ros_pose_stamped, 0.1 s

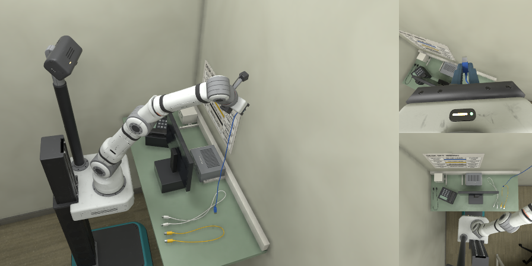R 574 -209 702, 61 34 -72, 49 -87 0, 13. Base. Camera 97 -1031 1458, 27 66 -70, 96 -28 10
pose: {position: {x: 0.5740, y: -0.2094, z: 0.7022}, orientation: {x: -0.897, y: -0.232, z: -0.364, w: 0.096}}
gripper: {position: 0.0127}
base: {forward: 0.0000, left: 0.0000, turn_left: 0.000}

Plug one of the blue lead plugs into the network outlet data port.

pose: {position: {x: 0.5745, y: -0.2088, z: 0.7033}, orientation: {x: -0.896, y: -0.230, z: -0.366, w: 0.098}}
gripper: {position: 0.0057}
base: {forward: -0.0002, left: 0.0000, turn_left: 0.000}
